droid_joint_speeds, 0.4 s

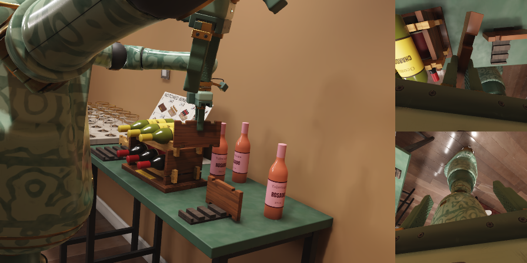R joints 138 71 -98 130 -94 127 -132, 278 -269 451, -9 12 -99, -48 -88 -7, 110. L joints 85 56 -80 84 118 -110 59, 525 382 244, 3 1 -100, -6 -100 -2, 14. Torso joints 376. Base. Camera 69 -852 495, 34 92 -20, 94 -33 9

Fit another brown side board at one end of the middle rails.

[0.00, 0.00, 0.00, 0.00, 0.00, 0.00, 0.00, 0.00, 0.13, 0.15, -0.03, -0.28, 0.19, -0.17, 0.36, 1.00, 0.000, 0.000, 0.000, 0.000]
